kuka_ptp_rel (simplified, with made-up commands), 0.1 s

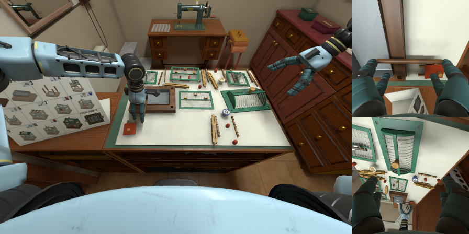R joints 99 61 -91 52 -64 101 -17, 522 -439 209, 0 45 -89, -98 -19 -9, 112, tips 19 -72 128, 19 72 128, -19 72 128, -19 -72 128. L joints 114 34 -126 104 101 -72 61, 464 172 85, 0 14 -99, -100 0 0, 112, tips 19 69 129, 19 -71 128, -19 -53 134, -19 53 135. Torso joints 713. Base. Head 0 57. Camera 124 -1 539, 54 0 -84, 1 -100 0

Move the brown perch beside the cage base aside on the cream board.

R: PTP_REL {A1 -0.01, A2 -0.04, A3 0.00, A4 -0.08, A5 0.00, A6 0.01, A7 -0.04}
L: PTP_REL {A1 0.00, A2 -2.43, A3 0.85, A4 1.68, A5 0.13, A6 -0.53, A7 4.05}
L: GRIP(109.2)
L: SET_index({index_x 0.0, index_y 1.2, index_z 1.0})
